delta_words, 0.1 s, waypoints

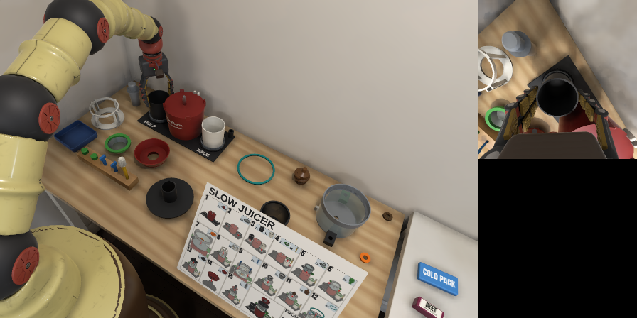R -242 804 932, 0 100 -1, 89 0 45, 85. Base. Camera 904, 7 78 63, 100 -9 0

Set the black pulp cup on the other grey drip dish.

R away 1 tipaway 1 open 11
